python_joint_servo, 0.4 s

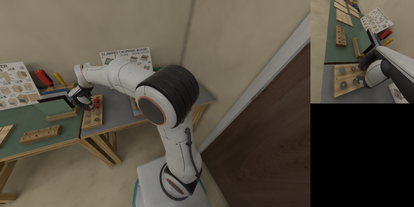R joints -33 11 98 8 42 -42, 559 391 98, 1 -1 -100, 62 79 0, 30, tips 21 41 176, 34 92 178, 9 92 178, -14 57 94, -30 56 84. Torso joints 369. Base. Head -19 47. Camera 17 131 595, 65 -23 -73, -33 -94 0
arm.servo_j([-0.567, 0.200, 1.707, 0.133, 0.739, -0.740])
arm.gripper.move(0.030)
arm.move_thumb(0.021, 0.041, 0.176)
arm.move_index(0.034, 0.092, 0.178)
arm.move_middle(0.009, 0.092, 0.178)
arm.move_ring(-0.014, 0.057, 0.094)
arm.move_little(-0.030, 0.056, 0.084)
torso.move(0.369)
base.move(0.000, 0.000, 0.000)
head.move(-0.334, 0.817)

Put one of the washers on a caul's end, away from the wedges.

arm.servo_j([-0.565, 0.287, 1.634, 0.295, 0.821, -1.078])
arm.move_ring(-0.014, 0.057, 0.093)
arm.move_little(-0.030, 0.055, 0.084)
